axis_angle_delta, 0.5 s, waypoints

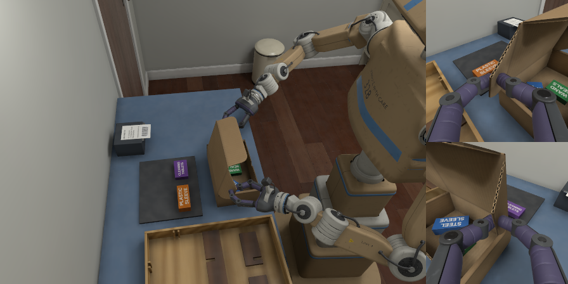R 544 -105 155, 69 65 -31, 68 -73 0, 0, tips 0 -7 146, 0 8 146. L 536 176 161, 81 -49 -31, -52 -85 0, 0, tips 0 7 145, 0 -9 146. Base. Camera 615 752 1041, -1 -66 -75, -100 3 0

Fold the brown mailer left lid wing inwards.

right position: -0.7 2.6 -0.1; rotation: -0.02 -0.01 -1.00 9.3; thumb: 0.0 1.1 -0.5; index: 0.0 -1.9 -1.0
left position: -1.5 -3.9 -0.5; rotation: 0.00 0.03 1.00 9.9; thumb: 0.0 -1.0 -0.5; index: 0.0 1.7 -0.8
base: 0.0 0.0 0.0
